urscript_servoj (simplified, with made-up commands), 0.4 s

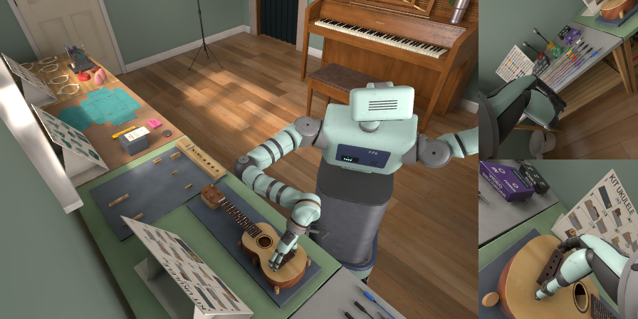R joints 93 58 -61 106 94 -125 137, 623 -184 85, 0 -2 -100, 85 -52 1, 81, tips 13 -10 103, 20 88 104, 6 88 105. L joints 61 131 -36 124 135 -51 17, 472 354 202, 0 0 -100, -94 35 0, 0, tips 18 -37 68, 15 -41 105, 5 -37 62. Torso joints 91. Base. Camera 1157 -77 1003, -69 -31 -66, -35 93 -7
right: servoj([1.6159, 1.0039, -1.0627, 1.8428, 1.6471, -2.1879, 2.3995])
right: rq_move(0)
right: set_thumb([0.013, -0.010, 0.103])
right: set_index([0.020, 0.088, 0.104])
right: set_middle([0.006, 0.088, 0.105])
left: servoj([1.0636, 2.2862, -0.6232, 2.1613, 2.3599, -0.8828, 0.2914])
left: rq_move(255)
left: set_thumb([0.018, -0.037, 0.068])
left: set_index([0.015, -0.041, 0.105])
left: set_middle([0.005, -0.037, 0.062])
set_torso([0.091])
set_base([0.000, 0.000, 0.0000])

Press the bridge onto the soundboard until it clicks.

right: servoj([1.6391, 1.0100, -1.0609, 1.8408, 1.6776, -2.2035, 2.4027])
right: set_thumb([0.013, -0.011, 0.103])
right: set_index([0.020, 0.090, 0.104])
right: set_middle([0.006, 0.090, 0.105])
left: set_thumb([0.019, -0.037, 0.068])
left: set_index([0.014, -0.041, 0.105])
